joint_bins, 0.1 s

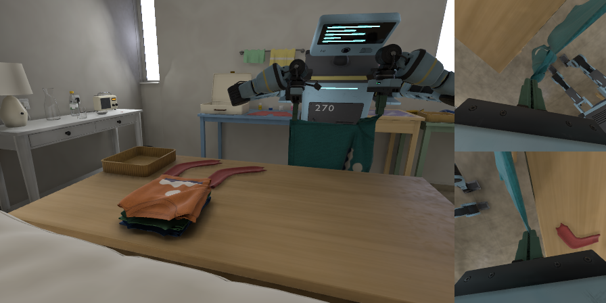R joints 108 44 -61 128 83 -110 -11, 434 -186 191, 20 0 -98, 98 0 20, 2. L joints 115 32 -61 116 94 -115 -155, 436 134 231, 4 0 -100, -85 -53 -3, 2. Torso joints 351. Base. Camera 1579 -133 354, -92 -29 -27, -30 95 0

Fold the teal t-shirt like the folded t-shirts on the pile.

128 128 130 129 128 126 129 8 130 128 128 129 129 128 129 6 121 128 128 128
